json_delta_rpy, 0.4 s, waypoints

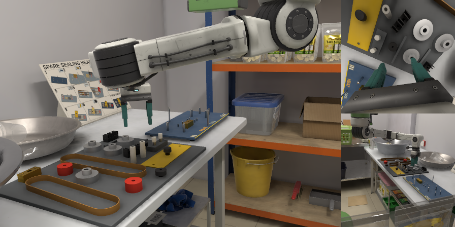R 788 -69 86, -1 -1 -100, 79 61 -1, 68. Base. Camera 206 779 348, 46 -86 -23, -88 -47 -4

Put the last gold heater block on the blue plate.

{"arm": {"position": {"x": 45.5, "y": 136.5, "z": 2.7}, "rotation": {"roll": 0.2, "pitch": -0.4, "yaw": 22.6}}}
